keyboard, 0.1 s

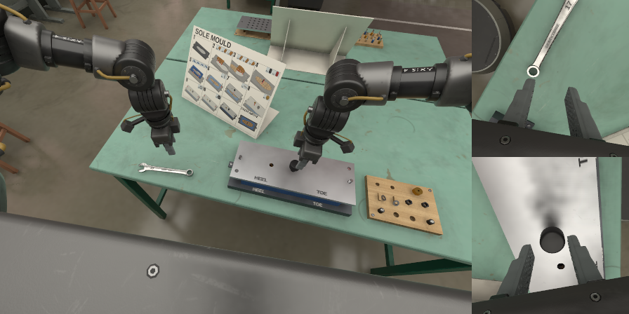R 205 575 344, -4 100 2, -25 1 -97, 42. L -207 565 389, 0 100 0, -14 0 99, 38. Base. Head 9 59. Camera 1512, 0 85 52, 100 0 0

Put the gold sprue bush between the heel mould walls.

R> d21 f1 s2 l1
